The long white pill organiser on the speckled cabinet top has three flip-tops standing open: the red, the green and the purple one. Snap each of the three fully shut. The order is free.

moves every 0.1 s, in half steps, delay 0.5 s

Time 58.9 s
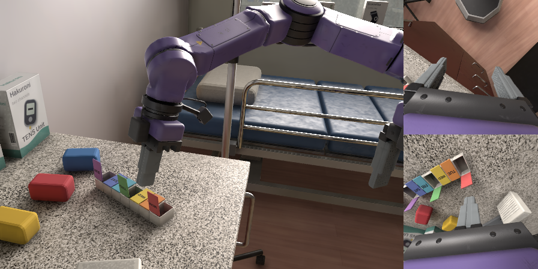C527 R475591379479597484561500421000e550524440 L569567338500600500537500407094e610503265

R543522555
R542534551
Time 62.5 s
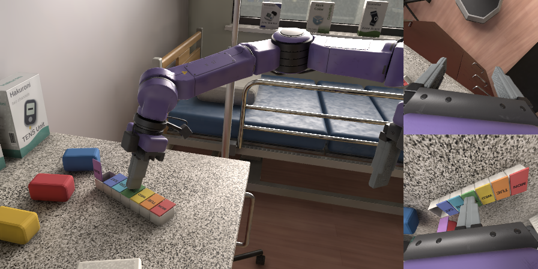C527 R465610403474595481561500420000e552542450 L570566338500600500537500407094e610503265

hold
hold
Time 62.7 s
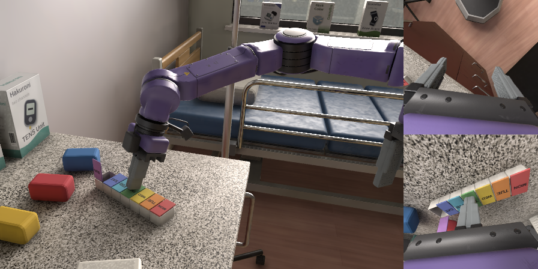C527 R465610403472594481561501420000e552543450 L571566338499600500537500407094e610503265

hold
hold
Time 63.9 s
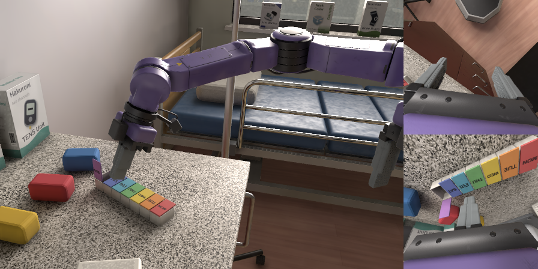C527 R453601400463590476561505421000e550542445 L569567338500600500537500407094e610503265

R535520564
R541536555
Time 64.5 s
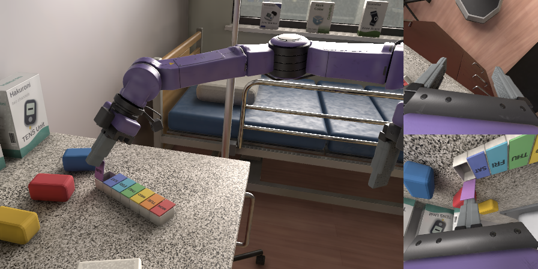C527 R444600412448581472560511421000e552545450 L569567338500600500537500407094e610504265

R502560496
R502562496
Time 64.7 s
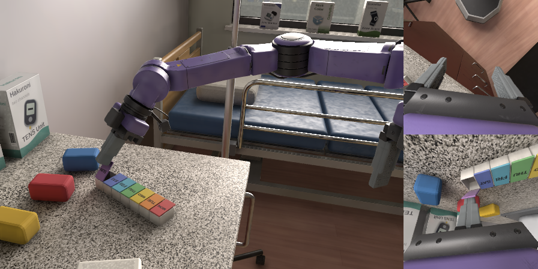C527 R447604416448581472560511421000e555546454 L569567338500600500537500407094e610504265

R502540499
R503514500
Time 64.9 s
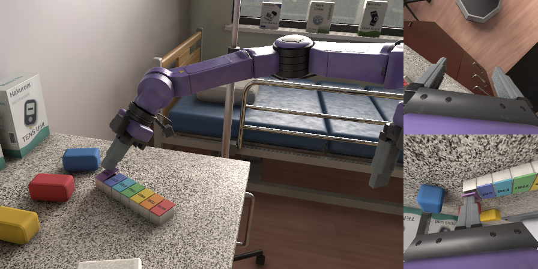C527 R447608417448580471560511421000e555547454 L569567338500600500537500407094e610504265

R501508502
hold
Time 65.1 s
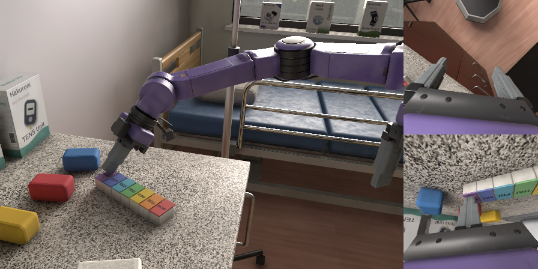C527 R447609417446579471560512421000e556548454 L570566338500600500537500407094e610503265

hold
R503508500
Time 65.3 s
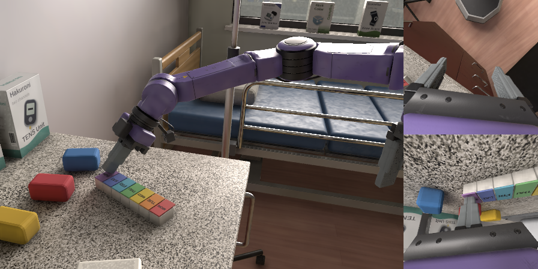C527 R447609417444578471559513421000e556548454 L571566338499600500537500407094e610503265

hold
hold
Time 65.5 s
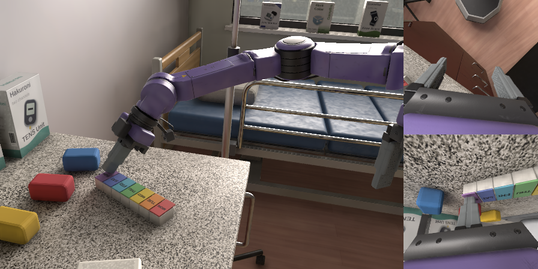C527 R447609417447580471560512421000e556547455 L569567338500600500537500407094e610504265

R503480500
R506450500500500497540
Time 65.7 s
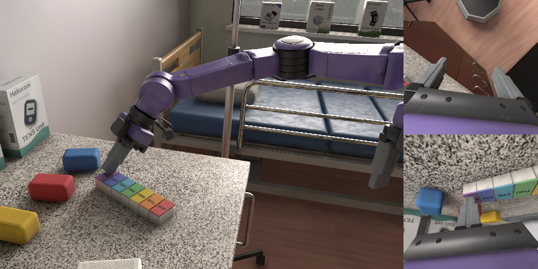C527 R447609417447580471560511421000e556547455 L569567338500600500537500407094e610504265

R514412504499500498540 L500500500
R526390507500500500540
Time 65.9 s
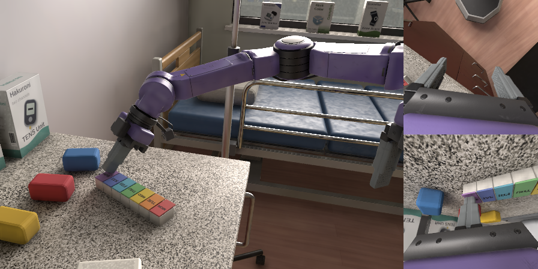C527 R448608417447580471560511421000e556548454 L569567338500600500537500407094e610504265

R540384511500500500540
R551390512500500500540
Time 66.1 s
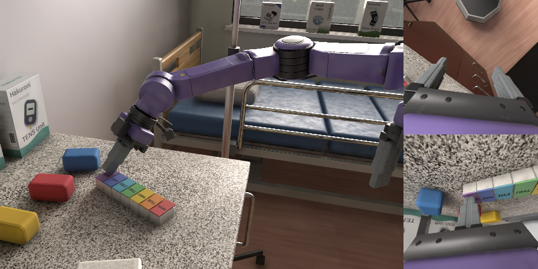C527 R448608417448580471560511421000e556547455 L569567338500600500537500407094e610504265

R550416513500500500524
R543442511
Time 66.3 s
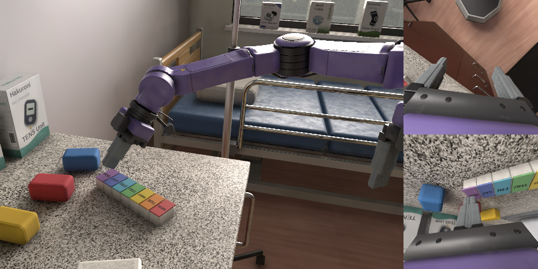C527 R448602417448581471560510421031e557544457 L569567338500600500537500407094e610504265

R526470507
hold
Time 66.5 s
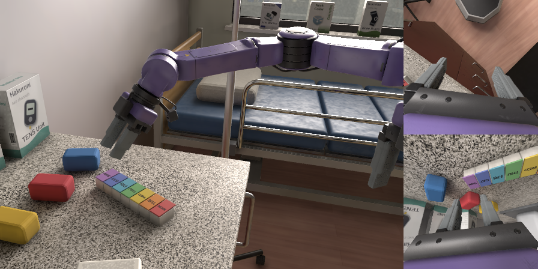C527 R452591418448580471560511421070e560541461 L569567338500600500537500407094e610503265

hold
hold
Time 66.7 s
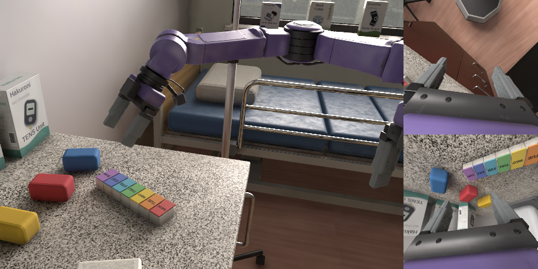C527 R456582420448580472560511421094e564538465 L569567338500600500537500407094e610503265

hold
hold
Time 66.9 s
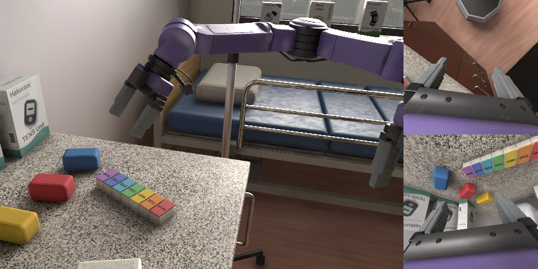C527 R459579420447580472560511421094e565538466 L569567338500600500537500407094e610503265

hold
hold
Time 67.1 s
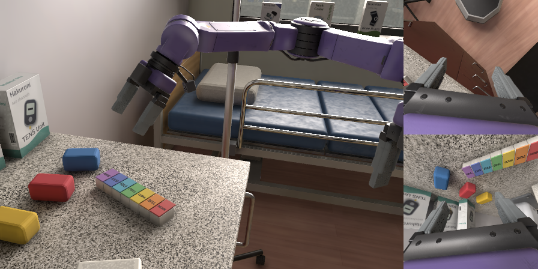C527 R460578420448580471560511421094e566538468 L569567338500600500537500407094e610503265

hold
hold
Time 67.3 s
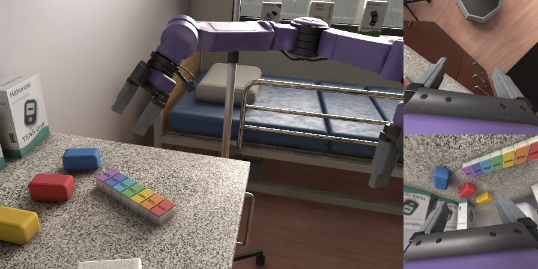C527 R460578420448580471560511421094e566538468 L569567338500600500537500407094e610503265

hold
hold
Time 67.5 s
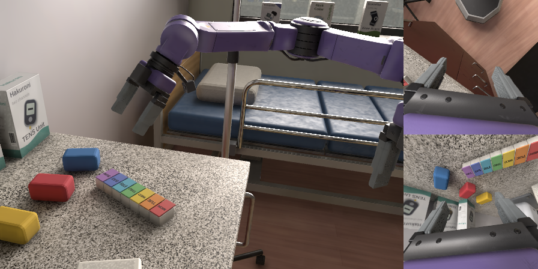C527 R460578420448580471560511421094e566538467 L569567338500600500537500407094e610503265

hold
hold
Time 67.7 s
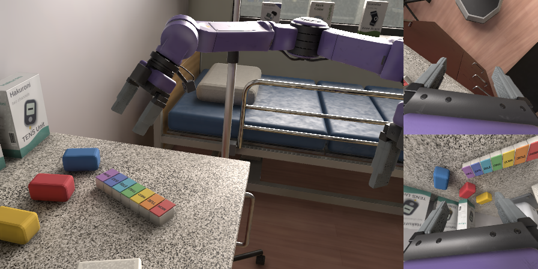C527 R460578420448580471560511421094e566538467 L569567338500600500537500407094e610503265

hold
hold
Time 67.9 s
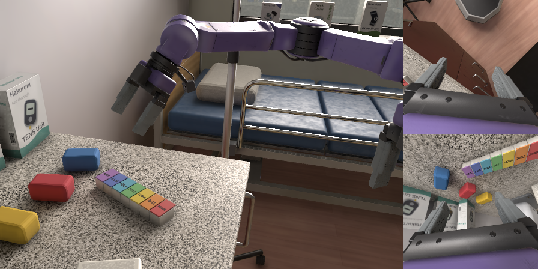C527 R460578420448580471560511421094e566538467 L569567338500600500537500407094e610503265

done
